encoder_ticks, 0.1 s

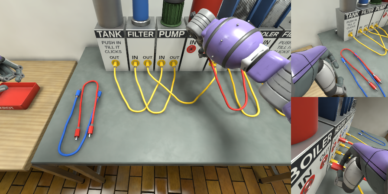R joints 90 26 -66 64 25 -98 123, 666 -274 122, 33 1 -94, 3 -100 0, 3, tips 17 35 105, 18 60 108, 7 46 61, -10 44 54. L joints 32 72 4 93 98 -82 5, 425 397 192, -26 -41 -87, -96 18 21, 16, tips 17 -25 106, 17 -69 108, 6 -43 74, -10 -40 66. Torso joints 471. Base. Head 0 52. Camera 142 0 502, 62 0 -79, 0 -100 0
3069,2345,1298,2773,2338,937,3447,3,17,35,105,18,60,108,7,46,61,-10,44,54,2417,2870,2099,3107,3168,1111,2101,16,17,-25,106,17,-69,108,6,-43,74,-10,-40,66,471,0,0,2048,2048,2639

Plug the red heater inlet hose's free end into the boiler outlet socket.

3075,2334,1298,2751,2340,934,3442,0,20,47,100,21,47,100,7,46,61,-10,44,54,2417,2870,2098,3106,3168,1110,2101,16,17,-25,106,17,-68,108,6,-43,74,-10,-40,66,471,0,0,2048,2050,2639
